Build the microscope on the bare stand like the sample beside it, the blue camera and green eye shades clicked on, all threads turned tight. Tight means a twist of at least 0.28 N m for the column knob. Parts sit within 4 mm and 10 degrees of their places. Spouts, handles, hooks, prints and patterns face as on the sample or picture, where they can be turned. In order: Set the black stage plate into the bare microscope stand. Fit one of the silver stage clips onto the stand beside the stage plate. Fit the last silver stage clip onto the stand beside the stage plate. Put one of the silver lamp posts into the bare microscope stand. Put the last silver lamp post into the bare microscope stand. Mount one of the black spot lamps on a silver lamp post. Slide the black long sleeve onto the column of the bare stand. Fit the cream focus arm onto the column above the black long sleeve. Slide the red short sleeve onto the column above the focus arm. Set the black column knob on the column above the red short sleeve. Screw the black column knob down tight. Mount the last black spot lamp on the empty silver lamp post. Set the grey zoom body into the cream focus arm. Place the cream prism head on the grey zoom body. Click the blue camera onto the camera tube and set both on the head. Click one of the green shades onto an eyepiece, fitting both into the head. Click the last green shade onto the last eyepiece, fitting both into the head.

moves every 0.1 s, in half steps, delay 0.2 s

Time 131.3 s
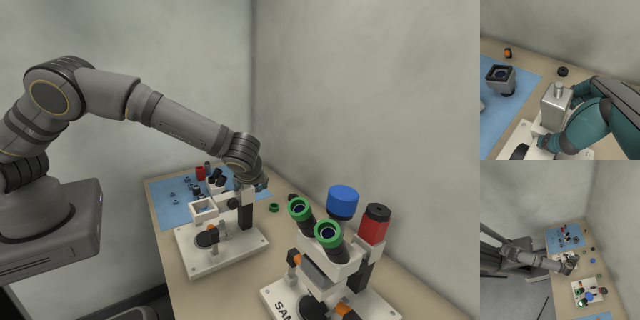C525 R504585383459581542587522544041t512512605i517565605m503567606e429513347

Rt500494499i500505500m500505500
Ri501508500m500508500
Rt501497500i501506500m500505500
Rt501500500i501501500m500501500
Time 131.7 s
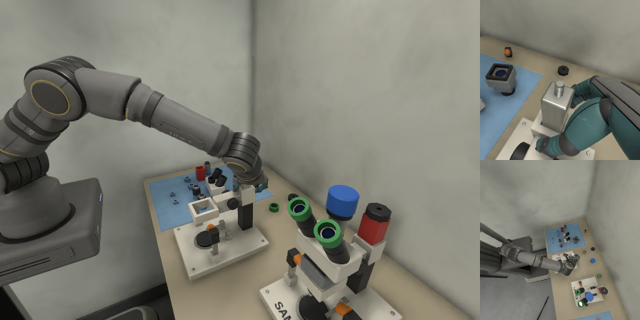C525 R504586383458581541587523544052t512507604i517570605m503572606e429513347

R503496500t501497501i500502500m500501500
R509482492t500497500
R516464485t500498500
R520436480497498498500i500501500
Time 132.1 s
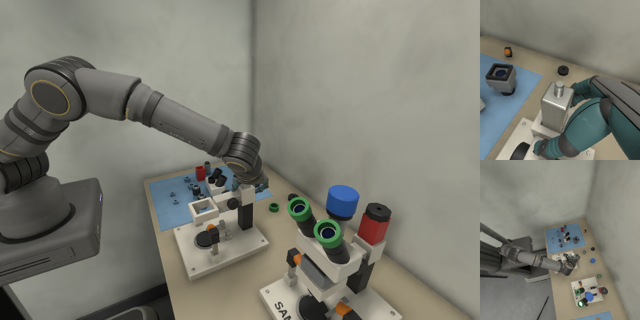C525 R504585383458581541587523544057t513504605i517574605m503575606e429513347

R514416488495498494500t500503500i500497500m500497500
R490420523488498489500t500504500i500498500m500499500
R463442562486500485500t501515499i500491500m501495499
R442480597483500482500t500503500i500498500m500496500
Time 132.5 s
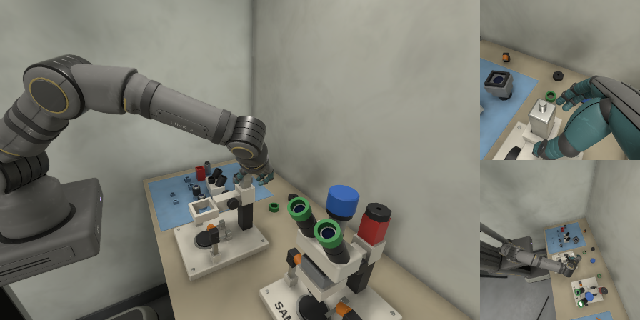C525 R506573382461584538587521544053t513507604i517572605m503573606e427510348

R430510613483500482500t500512499i500491499m500494499
R427532618483498482500t499496500i500502500m500499500
R425540619485498484500
R427544618485498484500
